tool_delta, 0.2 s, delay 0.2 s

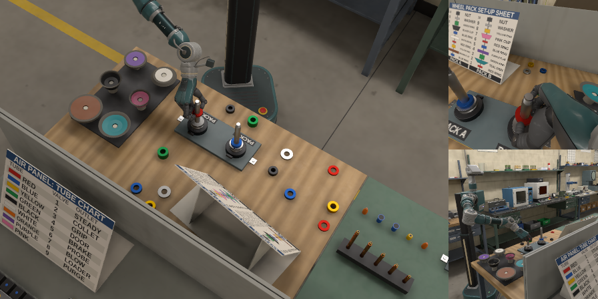R -36 1554 1097, 42 87 -28, -55 0 -83, 21, tips 17 21 107, 17 71 108, 6 44 66, -10 42 59, -21 41 53. Base. Camera 2506, 3 85 52, 100 -4 0

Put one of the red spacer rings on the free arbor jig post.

R476501542500500500485t499503498i501497499m500500499r500500500l501500500 B500500500
